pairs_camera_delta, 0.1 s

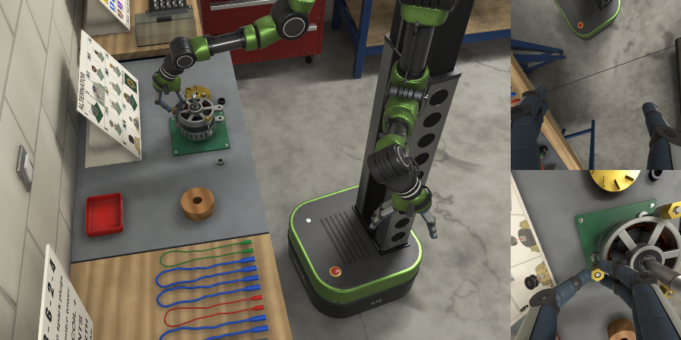R -276 -209 1903, 8 64 76, 100 -10 -2, 9, tips 0 -14 145, 12 12 147, -12 12 146. L 372 144 1421, 3 65 76, 96 19 -20, 126, tips 0 75 145, 12 -74 147, -12 -74 147. Base. Camera 1439, -3 -65 -76

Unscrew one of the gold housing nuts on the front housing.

R: position x=+1 y=-1 z=+0 rotation rx=+0.2 ry=+14.2 rz=+16.9 grip=+5 thumb thumb_x=+0 thumb_y=-4 thumb_z=+0 index index_x=+0 index_y=+3 index_z=+0 middle middle_x=+0 middle_y=+3 middle_z=+0 | L: position x=+0 y=+0 z=+0 | base forward=+0 left=+0 turn_left=+0.0
